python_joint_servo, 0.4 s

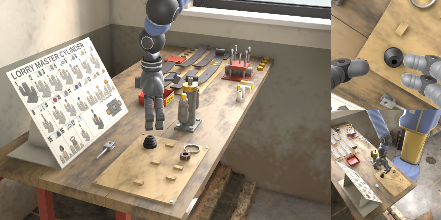R joints 108 13 -125 87 -62 19 63, 840 -25 69, -1 -2 -100, -17 98 -2, 46, tips 0 -35 161, 15 33 160, -15 33 160. Torso joints 684. Base. Camera 775 1106 629, 2 -91 -41, -100 -3 2
arm.servo_j([1.883, 0.230, -2.176, 1.520, -1.074, 0.327, 1.104])
arm.gripper.move(0.046)
arm.move_thumb(0.000, -0.035, 0.161)
arm.move_index(0.015, 0.033, 0.160)
arm.move_middle(-0.015, 0.033, 0.160)
torso.move(0.684)
base.move(0.000, 0.000, 0.000)

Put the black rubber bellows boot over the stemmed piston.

arm.servo_j([1.841, 0.188, -2.179, 1.449, -1.062, 0.320, 1.089])
arm.gripper.move(0.049)
arm.move_thumb(0.000, -0.036, 0.159)
arm.move_index(0.015, 0.035, 0.160)
arm.move_middle(-0.015, 0.035, 0.160)
